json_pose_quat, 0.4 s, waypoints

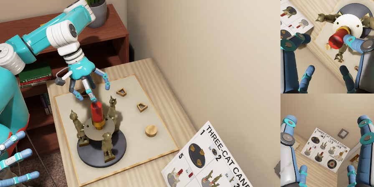R 404 -172 483, 74 67 -7, 63 -73 -25, 126, tips 0 -73 123, 72 0 123, 0 72 123, -72 0 123. L 407 184 330, 41 -16 -90, -84 -46 -30, 78, tips 0 46 123, 47 0 123, 0 -46 123, -46 0 123. Base. Camera 674 -409 1024, -12 66 -74, 98 21 2
{"right": {"position": [0.404, -0.172, 0.483], "rotation": [0.321, -0.710, -0.175, -0.601], "gripper": 0.126, "thumb": [0.000, -0.073, 0.123], "index": [0.072, 0.000, 0.123], "middle": [0.000, 0.072, 0.123], "ring": [-0.072, 0.000, 0.123]}, "left": {"position": [0.407, 0.184, 0.330], "rotation": [0.042, -0.825, 0.519, -0.221], "gripper": 0.078, "thumb": [0.000, 0.046, 0.123], "index": [0.047, 0.000, 0.123], "middle": [0.000, -0.046, 0.123], "ring": [-0.046, 0.000, 0.123]}, "base": [0.000, 0.000, 0.000]}

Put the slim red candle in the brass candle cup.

{"left": {"position": [0.384, 0.236, 0.366], "rotation": [0.042, -0.825, 0.518, -0.221], "gripper": 0.079, "index": [0.047, 0.000, 0.124], "ring": [-0.045, 0.000, 0.123]}}
